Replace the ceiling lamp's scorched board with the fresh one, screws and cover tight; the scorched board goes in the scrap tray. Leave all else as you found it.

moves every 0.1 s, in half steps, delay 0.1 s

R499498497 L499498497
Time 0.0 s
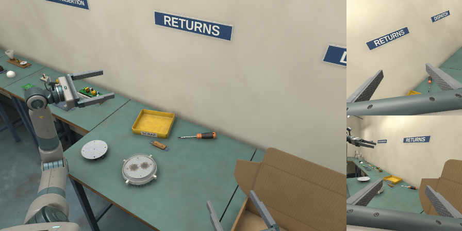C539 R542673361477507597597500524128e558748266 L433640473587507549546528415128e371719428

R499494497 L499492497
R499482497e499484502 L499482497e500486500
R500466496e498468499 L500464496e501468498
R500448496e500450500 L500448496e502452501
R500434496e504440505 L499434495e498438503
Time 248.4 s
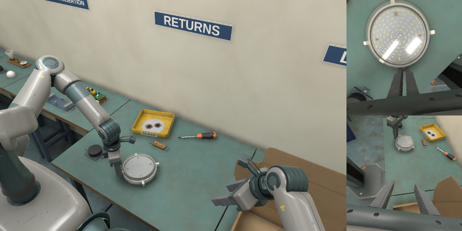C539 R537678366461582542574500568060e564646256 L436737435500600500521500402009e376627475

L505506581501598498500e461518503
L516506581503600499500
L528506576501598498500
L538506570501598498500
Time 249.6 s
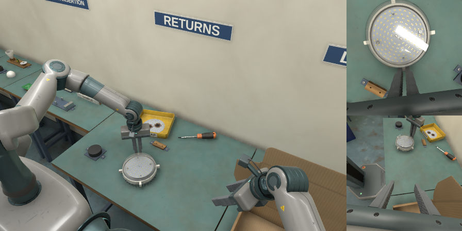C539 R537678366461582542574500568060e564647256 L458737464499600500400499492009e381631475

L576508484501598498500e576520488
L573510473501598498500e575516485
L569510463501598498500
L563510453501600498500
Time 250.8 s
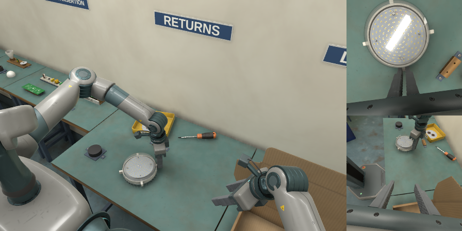C539 R537678366461582542574500568060e564646256 L483738446500600501482499598009e408636468

hold
hold
hold
L499506495498504499527
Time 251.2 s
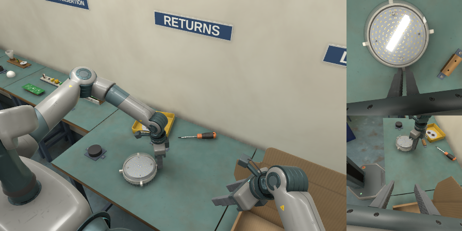C539 R537678366461582542574500568060e564646256 L483738445500600501485499599009e409636468

L497496501
L499466506
L496434507
L495400501498498499500
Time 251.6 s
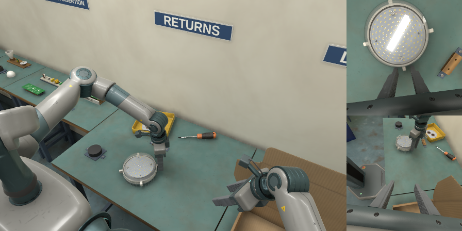C539 R538678366461582542574500568060e564647256 L483736445500600500487500599036e408636468

L490378501499490497500
L477372512501466494500e449418501
L459382523501436489500e424418505
L439412534500408484500e400430510
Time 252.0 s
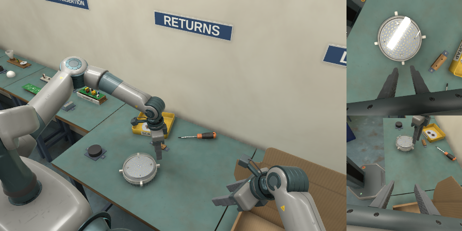C539 R538678366461582542574500568060e564646256 L481717446502600501476500597036e403625468

L428442542497390477500e386452514
L421464545493380475500e376470515
L421474545490376473500e376482512
L421476545485376473500e372488507
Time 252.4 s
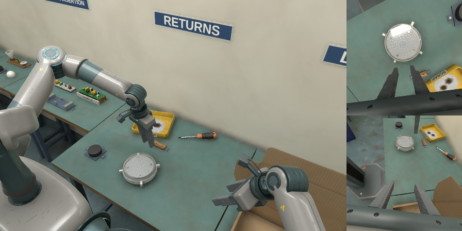C539 R537678366461582542574500568060e564646256 L470707453513599504425507565036e385615470

L421476545482378471500
L421476545477378471500
L421476545474380469500
L421476545470380467500e365518487
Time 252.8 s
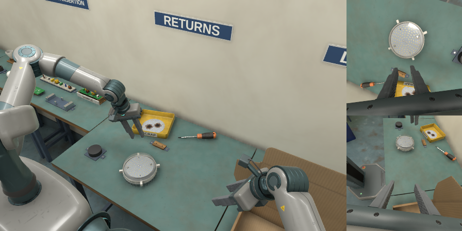C539 R537678366461582542574500568060e564646256 L457703461525596508403526500036e362614471

L423476546468382468500
L421476545464384466500
L421476545460384466500
L421476545455386463500e365546462
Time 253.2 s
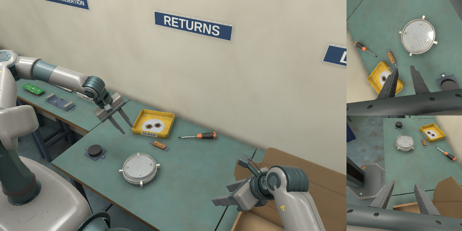C539 R537678366461582542574500568060e564646256 L445699469537592512433536435036e340618469

L420474547453388462500e372544455
L423474546451392461500
L428476542450400462500
L439480534456418468500
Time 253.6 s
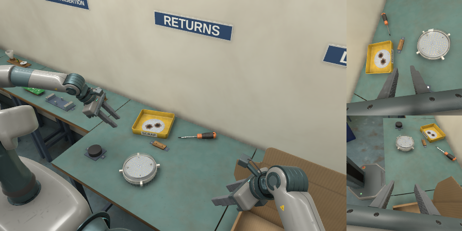C539 R537678366461582542574500568060e564646256 L432695476549586515493521402036e317626462

L453484526465438476500
L472490516478462485500
hold
L495498501
